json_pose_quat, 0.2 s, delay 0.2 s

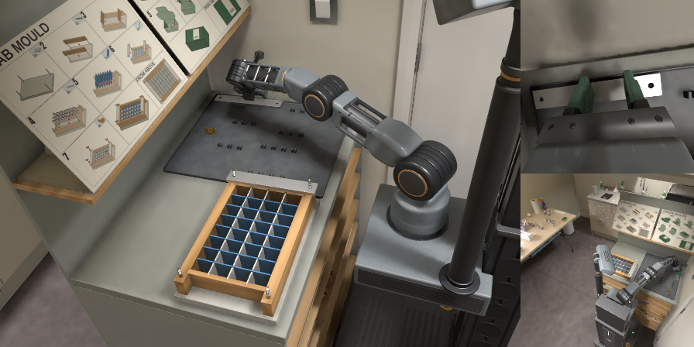R 658 -363 49, 4 -64 -76, -100 -7 0, 49. Base. Camera 18 934 968, 34 -66 -67, -92 -37 -10
{"arm": {"position": [0.658, -0.363, 0.049], "rotation": [0.234, 0.686, -0.642, 0.251], "gripper": 0.049}, "base": [0.000, 0.000, 0.000]}

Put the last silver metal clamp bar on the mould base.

{"arm": {"position": [0.658, -0.363, 0.037]}}
